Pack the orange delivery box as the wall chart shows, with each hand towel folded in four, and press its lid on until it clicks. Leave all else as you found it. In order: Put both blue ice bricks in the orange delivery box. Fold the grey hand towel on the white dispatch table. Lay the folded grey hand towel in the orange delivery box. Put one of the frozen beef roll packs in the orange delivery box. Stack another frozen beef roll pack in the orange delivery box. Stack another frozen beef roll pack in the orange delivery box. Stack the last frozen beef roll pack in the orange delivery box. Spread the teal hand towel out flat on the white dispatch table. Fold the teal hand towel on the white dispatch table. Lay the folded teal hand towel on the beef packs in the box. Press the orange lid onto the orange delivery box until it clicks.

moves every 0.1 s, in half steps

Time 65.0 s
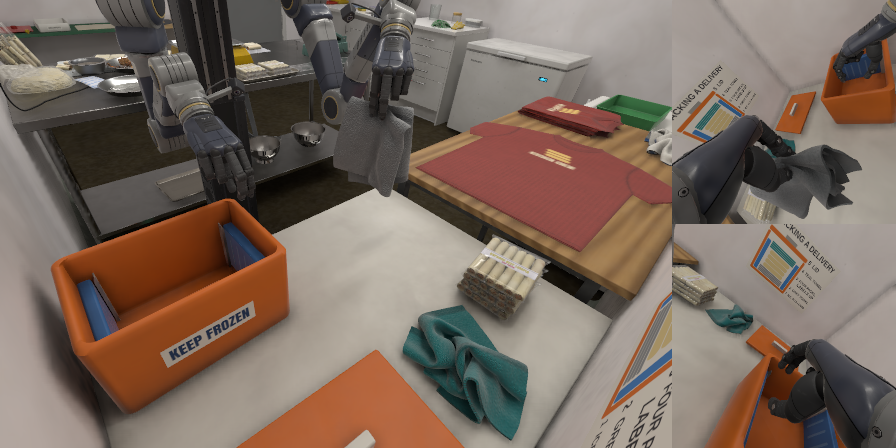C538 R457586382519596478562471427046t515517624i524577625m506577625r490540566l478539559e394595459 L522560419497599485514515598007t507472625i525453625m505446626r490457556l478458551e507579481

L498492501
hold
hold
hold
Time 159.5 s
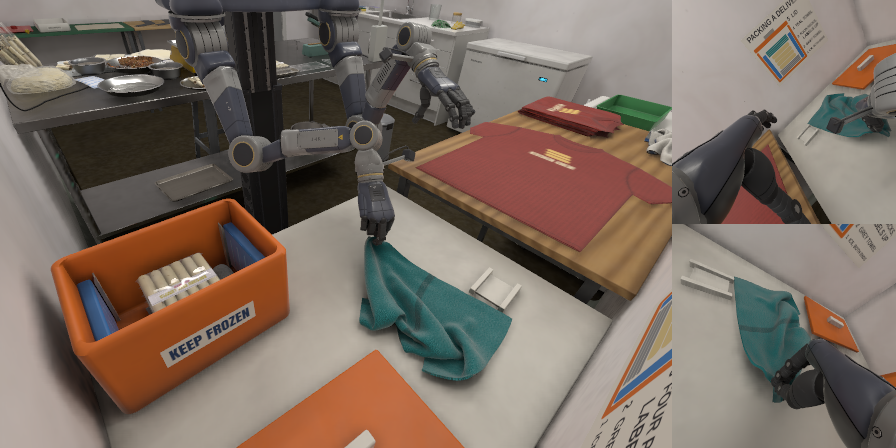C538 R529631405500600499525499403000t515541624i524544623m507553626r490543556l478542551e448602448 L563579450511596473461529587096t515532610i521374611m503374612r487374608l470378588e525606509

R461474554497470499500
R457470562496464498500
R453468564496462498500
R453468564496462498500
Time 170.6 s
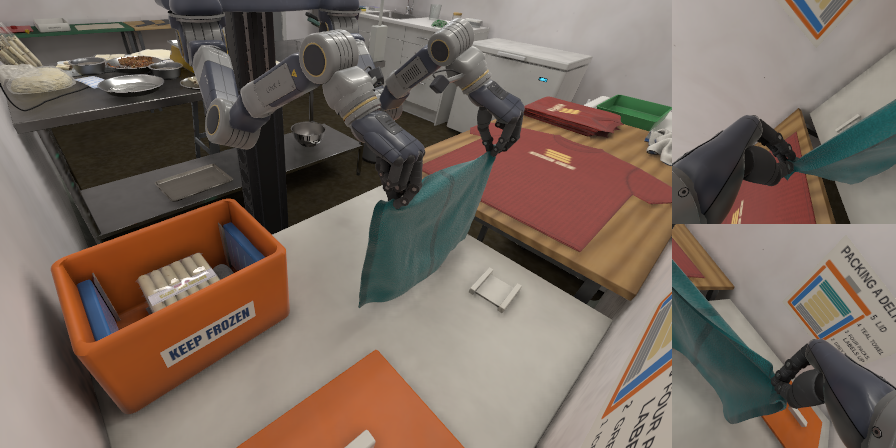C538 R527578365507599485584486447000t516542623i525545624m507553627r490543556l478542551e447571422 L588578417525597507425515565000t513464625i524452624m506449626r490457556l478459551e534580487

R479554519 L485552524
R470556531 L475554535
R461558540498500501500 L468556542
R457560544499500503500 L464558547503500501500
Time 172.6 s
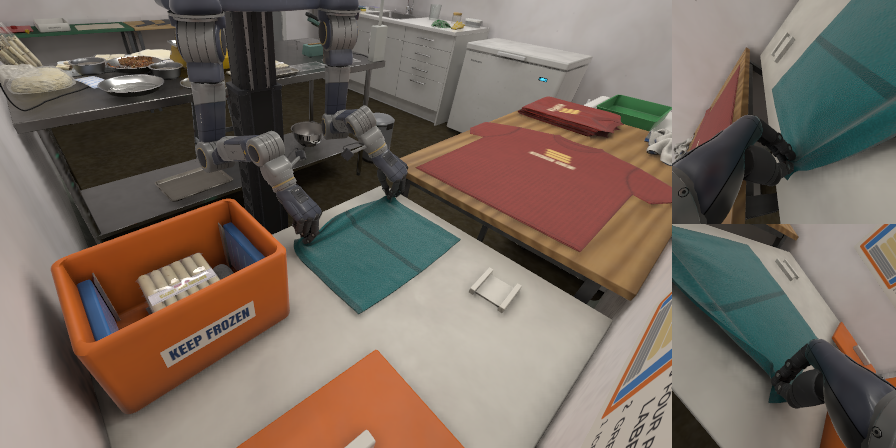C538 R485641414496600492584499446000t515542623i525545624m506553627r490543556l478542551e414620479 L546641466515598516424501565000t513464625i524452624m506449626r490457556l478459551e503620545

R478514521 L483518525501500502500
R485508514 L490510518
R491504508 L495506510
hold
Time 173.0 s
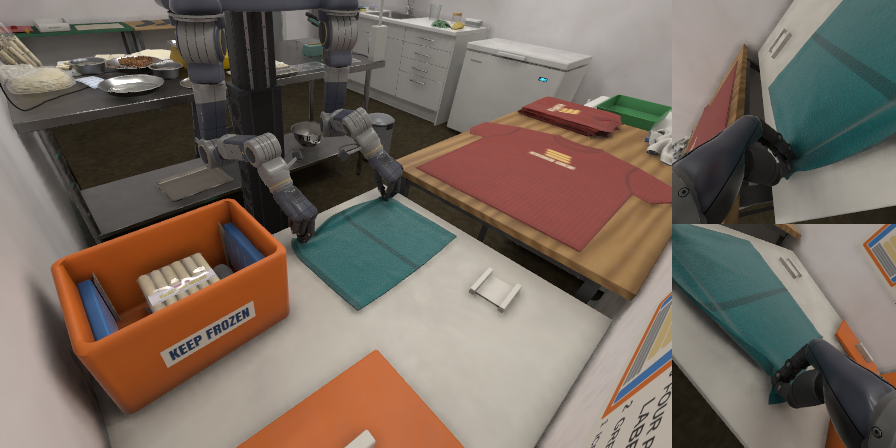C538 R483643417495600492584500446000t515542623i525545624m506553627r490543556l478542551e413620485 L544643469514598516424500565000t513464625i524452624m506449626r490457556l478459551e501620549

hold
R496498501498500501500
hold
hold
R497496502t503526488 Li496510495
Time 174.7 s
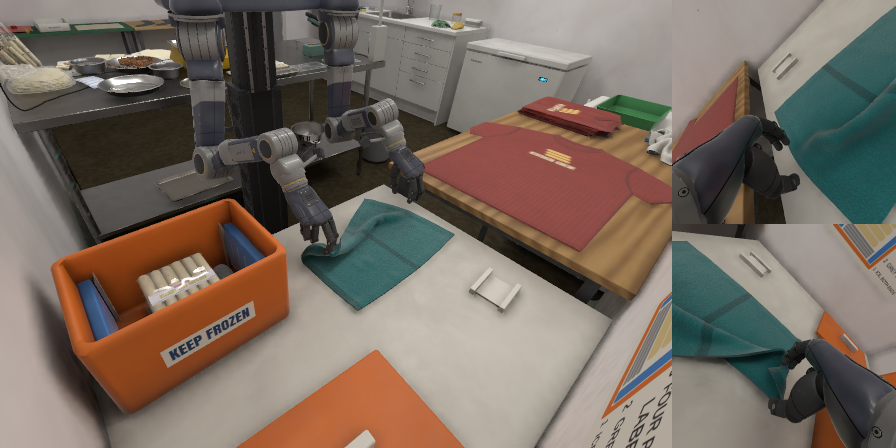C538 R494634400499600498571499430054t515517624i522585623m505586624r490540566l478539559e418617462 L556634456505600504431501572044t515483625i524424625m506424625r490460566l479461560e507620538

R528502463501514494500i501497502m501490501 L532500465488508508500t500499500
R516502477501510497500i501497501m501491500 L524500478492504505500
R507500488501506497500i501496501m501492500 L514500489495502503500
R502500496i500496501m501494500 L504500495
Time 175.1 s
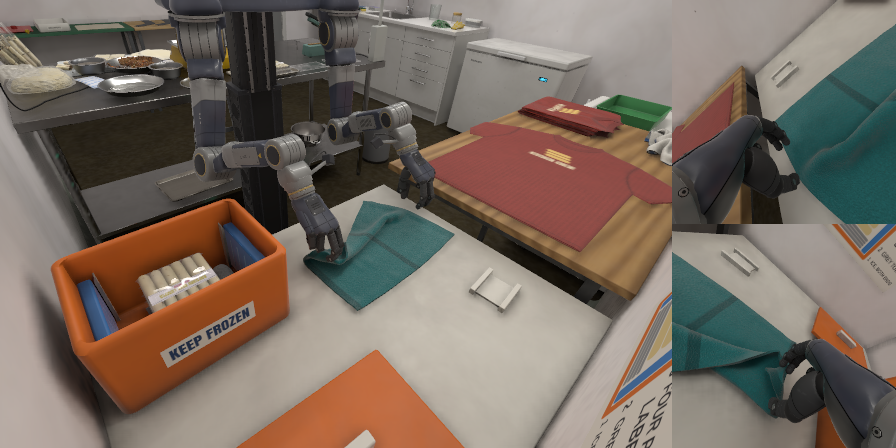C538 R497634396501600499566498425046t515517624i523580625m506576625r490540566l478539559e420614456 L560635451501600499433502575044t515482625i524424625m506424625r490460566l479461560e510619533

Ri500496501
Ri500497501 L498498501
Ri500497500
Rm500501500
Rm500502501
Ri500499500
Rm500503501 L499500503
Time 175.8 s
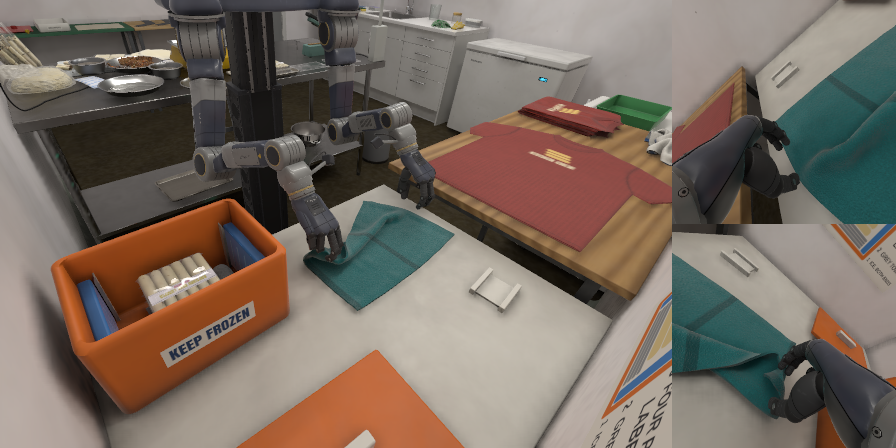C538 R497634395502600499567498425043t515517624i524576626m507574626r490540566l478539559e420614456 L560635451501600499433502575044t515482625i524424625m506424625r490460566l479461560e510619533

hold
Rm500503500
Ri500499500
hold
R500496500t500492500i500508500m500510500
R502492496t500489500i500514499m500514499
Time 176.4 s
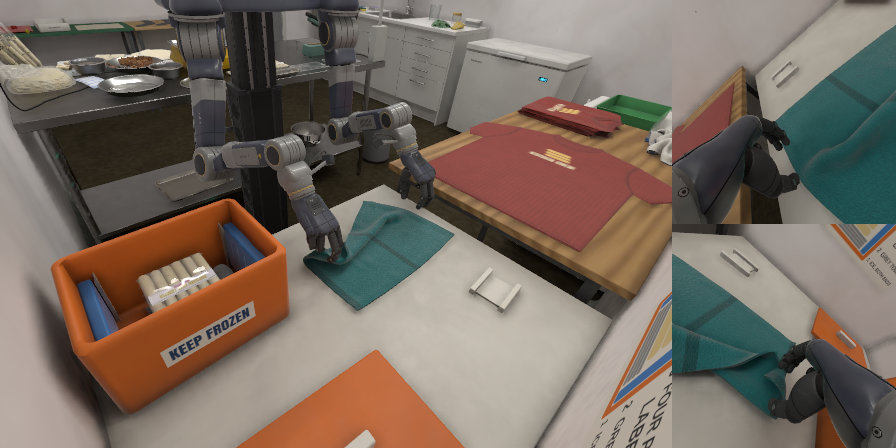C538 R498634395502600499567498425052t515514624i524580626m507582626r490540566l478539559e420614456 L560635451501600499433502575044t515482625i524424625m506424625r490460566l479461560e510619533

R508490490i500513499m500511499
R512492482i500505500m500503500
R513502480
R511514483
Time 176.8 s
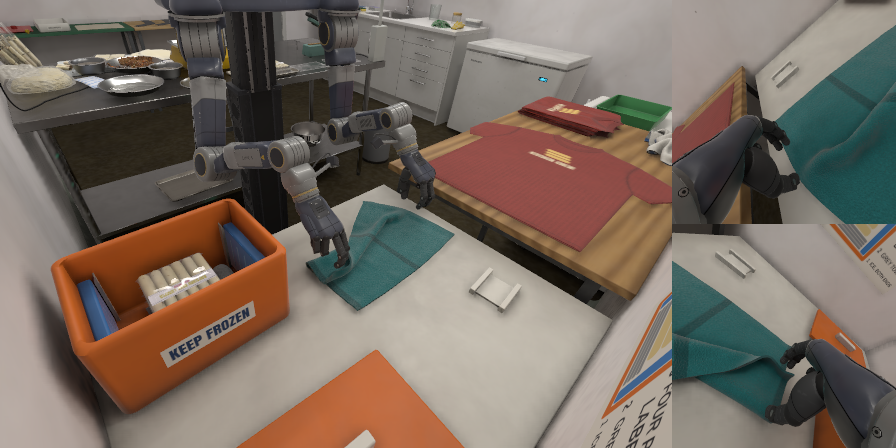C538 R500634391501600499566498425067t515506624i524588626m507588625r490540566l478539559e422613452 L560635451501600499433502575044t515482625i524424625m506424625r490460566l479461560e510619533

R506524491i500499500m500499500
R502528496
R500526500
R499518503
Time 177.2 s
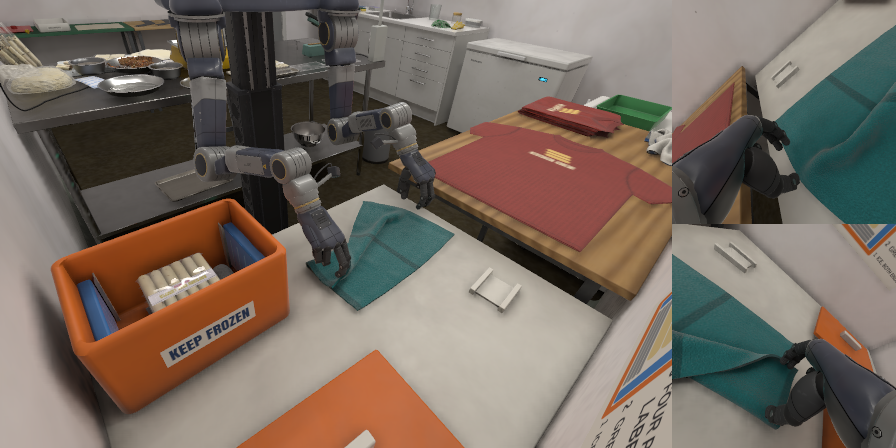C538 R501640390502600499567498425066t515506624i524587625m507588625r490540566l478539559e422613453 L560635451501600499433502575044t515482625i524424625m506424625r490460566l479461560e510619533

R499510503
hold
hold
Rt500504500i500496500m500496500
Rt500505500i500495500m500495500
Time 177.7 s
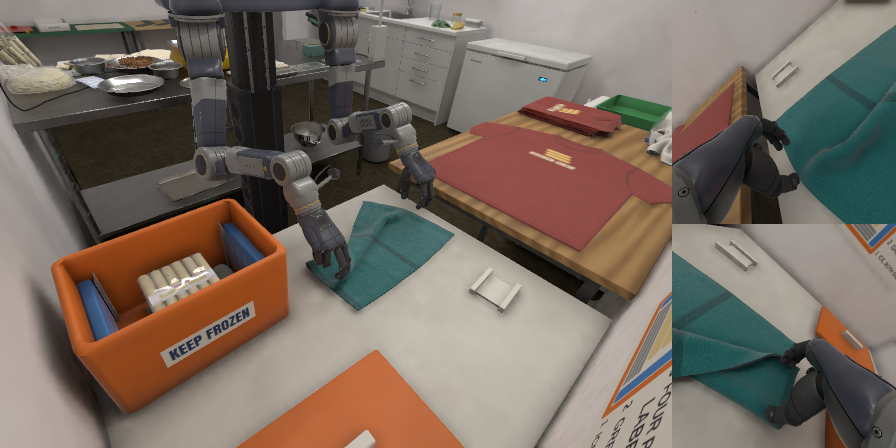C538 R501641390502600499567498425065t515507624i524587625m507587625r490540566l478539559e422613454 L560635451501600499433502575044t515482625i524424625m506424625r490460566l479461560e510619533

Rt500505500i500495500m500495500
Rt500505500i500495500m500495500
Rt500504500i500495500m500495500
Rt500504500i500495500m500495500
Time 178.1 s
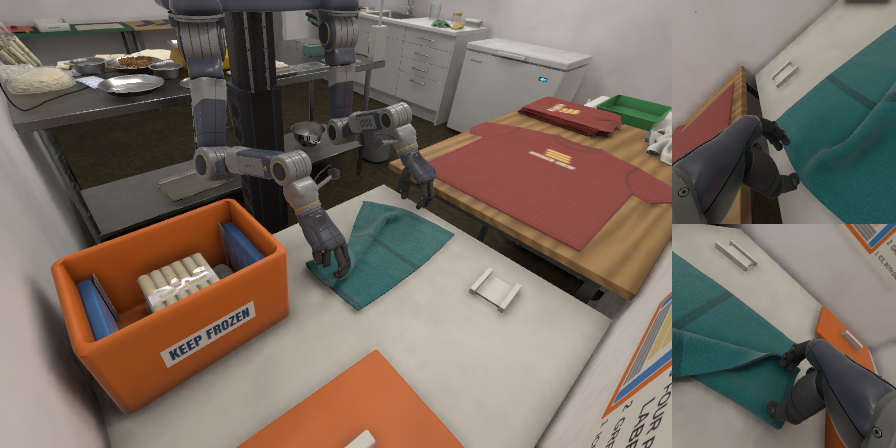C538 R501641390502600499567498425052t515513624i524580625m506580625r490540566l478539559e422613454 L560635451501600499433502575044t515482625i524424625m506424625r490460566l479461560e510619533

Rt500504500i500495500m500495500
Rt500504500i500495500m500495500
Rt500504500i500495500m500495500
Rt500504500i500495500m500495500
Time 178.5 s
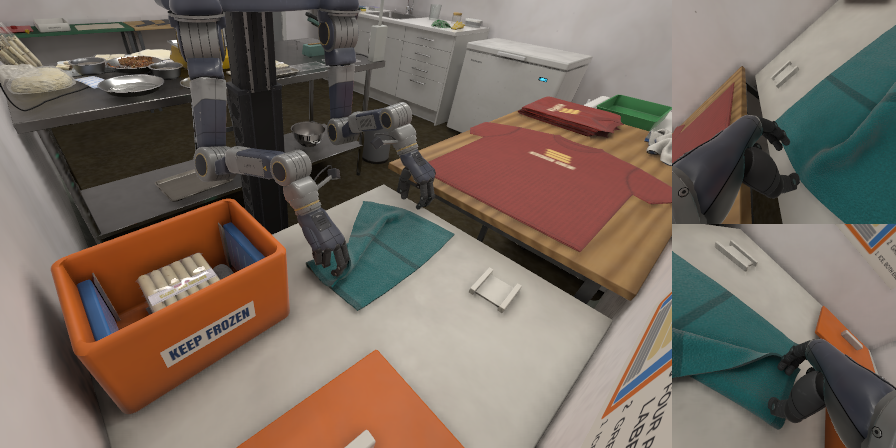C538 R501641390502600499567498425041t515517624i524574625m506574625r490540566l478539559e422613454 L560635451501600499433502575044t515482625i524424625m506424625r490460566l479461560e510619533

Rt500504500i500495500m500495500
Rt500504500i500495500m500495500
Rt500504500i500495500m500495500
Rt500504500i500495500m500495500
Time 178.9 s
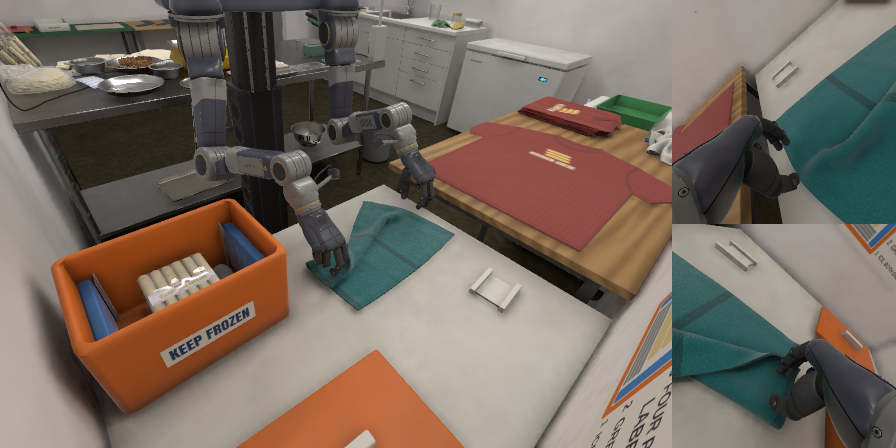C538 R501641390502600499567498425031t515522624i524567626m506568625r490540566l478539559e422613454 L560635451501600499433502575044t515482625i524424625m506424625r490460566l479461560e510619533

Rt500505500i500495500m500495500
Rt500505500i500494500m500495500
Rt500505500i500494500m500495500
Rt500505500i500494500m500495500
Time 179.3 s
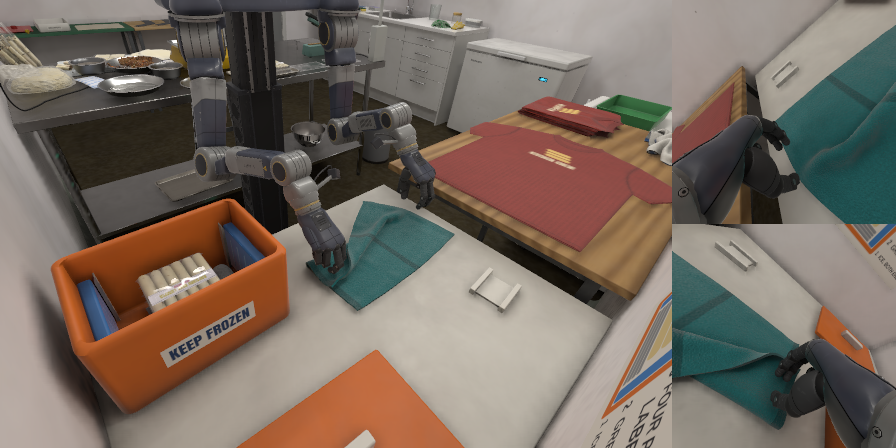C538 R501641390502600499567498425019t516527624i524561626m506562625r490540566l478539559e422613454 L560635451501600499433502575044t515482625i524424625m506424625r490460566l479461560e510619533

Rt499505500i500494500m500495500
Rt499505500i500494500m500495500
Rt500505500i500494500m500494500
Rt500505500i500495500m500494500
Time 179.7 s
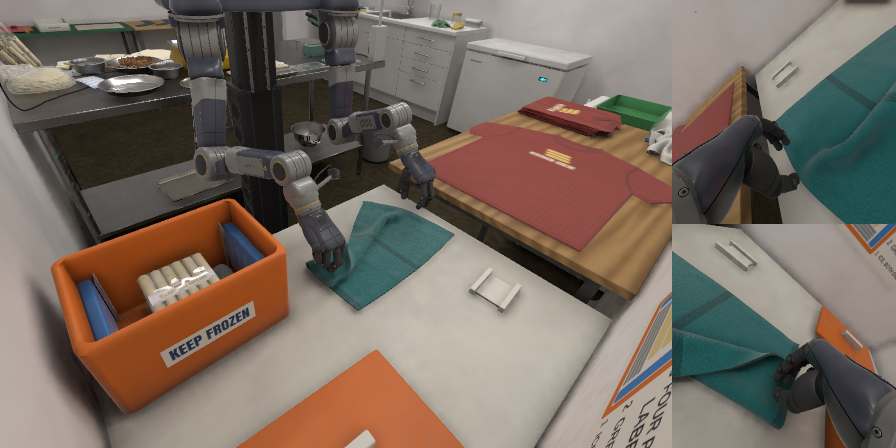C538 R501641390502600499567498425006t515533625i524554626m506555626r490540566l478539559e422613454 L560635451501600499433502575044t515482625i524424625m506424625r490460566l479461560e510619533

Rt500505500m500495500
Rt500505500
Rt500505500
Rt500505500
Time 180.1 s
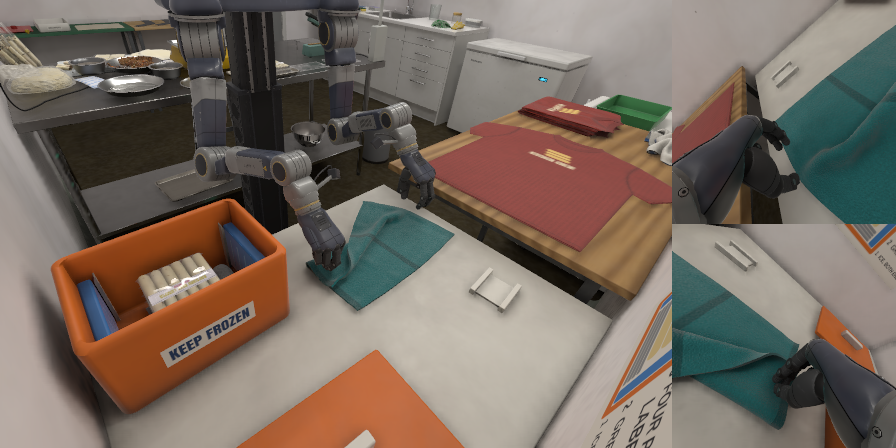C538 R501641390502600499567498425000t515539625i524551626m506551626r490540566l478539559e422613454 L560635451501600499433502575044t515482625i524424625m506424625r490460566l479461560e510619533

Rt501507497i499496498m500497498
Rt501512496i498494498m499494497r500501498l501500498
Rt501513494i498493497m499493496r500500497
Rt501513495i498494497m499494497r500500498
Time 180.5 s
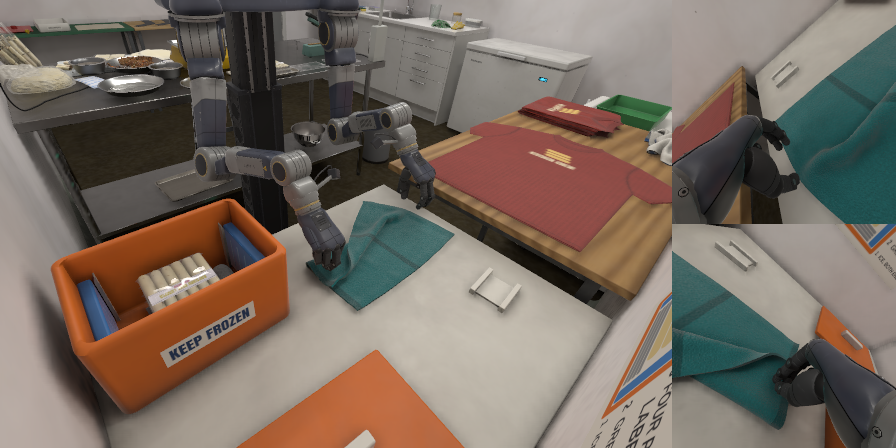C538 R501641390502600499567498425000t515542624i524549625m506549625r490540564l479539558e422613454 L560635451501600499433502575044t515482625i524424625m506424625r490460566l479461560e510619533

R498490501502500503500t501502499i500504500m500505500
R500482500506500506500t500481502i502522503m501525503r500500501l500500501
R503472498510498508500t500470502i502534501m501535501r500500502l500500502
R507468493512498511500t500467501i500530500m500528500
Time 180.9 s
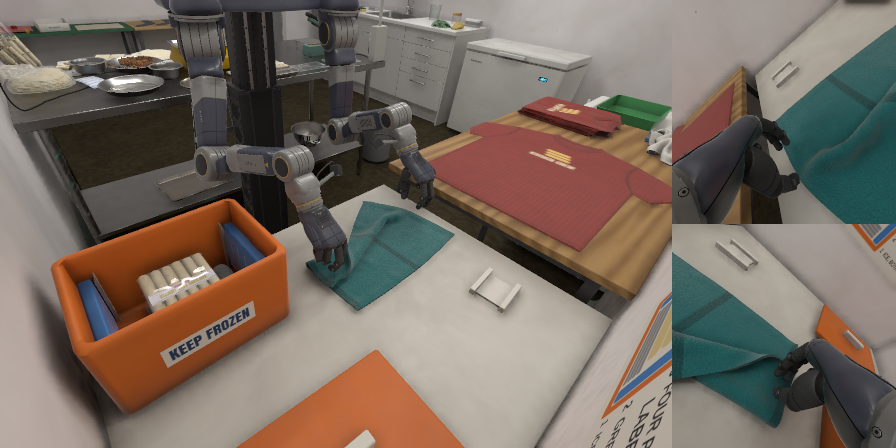C538 R501637390498600503567504426026t515528625i525568628m507570627r490540564l479539558e424611449 L560635451501600499433502575044t515482625i524424625m506424625r490460566l479461560e510619533

R515470486514498515500t500479499i498517498m499516498r500500502
R518478484516498513500i498507499
R517490486511500510500
R513500491506500506500m500501500
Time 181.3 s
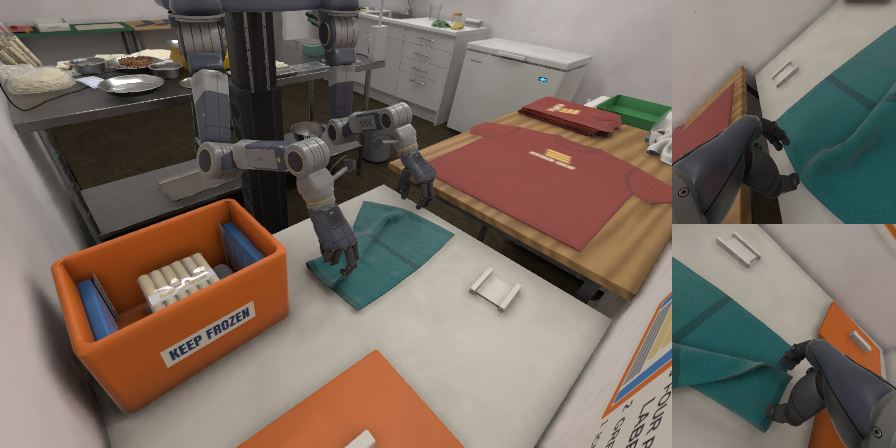C538 R504633387488598513567518428063t515508624i523586626m506586625r490540566l479539559e431603439 L560635451501600499433502575044t515482625i524424625m506424625r490460566l479461560e510619533

R505500497
R500498500
R498500501500500500500
hold
